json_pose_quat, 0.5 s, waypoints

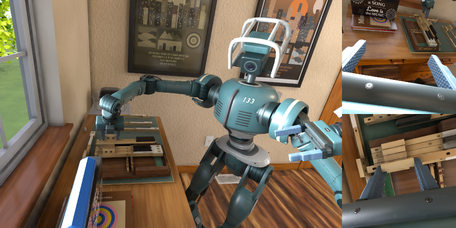R 550 -320 145, -18 -34 -92, -88 47 0, 51. L 299 291 357, 59 -70 -41, -74 -67 9, 110. Base. Camera 919 441 631, -64 -67 -39, -75 65 11
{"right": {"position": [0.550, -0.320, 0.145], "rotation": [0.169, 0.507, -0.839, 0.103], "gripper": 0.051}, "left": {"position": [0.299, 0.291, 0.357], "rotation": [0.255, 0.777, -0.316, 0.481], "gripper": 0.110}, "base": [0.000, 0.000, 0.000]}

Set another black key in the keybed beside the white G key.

{"right": {"position": [0.571, -0.299, 0.138], "rotation": [0.166, 0.505, -0.841, 0.103], "gripper": 0.040}}
